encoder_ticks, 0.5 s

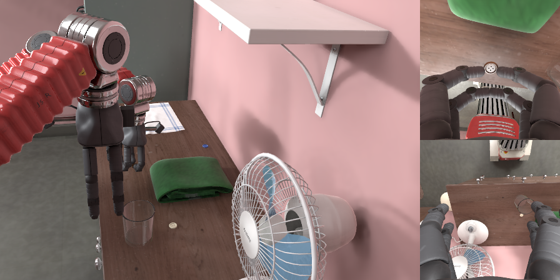R joints 163 37 -114 81 134 -112 -47, 474 -247 319, 0 0 -100, 0 100 0, 126, tips 18 -74 147, 18 74 147, -18 74 147, -18 -74 147. L joints 138 24 -116 86 -52 87 -29, 550 115 86, -12 -2 -99, 15 -99 0, 15, tips 18 16 131, 18 -15 130, -18 -6 129, -18 6 129. Torso joints 238. Camera 462 -781 716, 30 81 -51, 95 -29 9
3898,2467,754,2971,3569,776,1511,126,18,-74,147,18,74,147,-18,74,147,-18,-74,147,3616,2325,729,3030,1460,3038,1717,15,18,16,131,18,-15,130,-18,-6,129,-18,6,129,238

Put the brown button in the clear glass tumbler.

3899,2468,754,2972,3569,775,1513,126,18,-74,147,18,74,147,-18,74,147,-18,-74,147,3616,2151,757,2908,1524,3035,1811,1,18,13,129,18,-10,128,-18,-3,127,-18,3,127,238
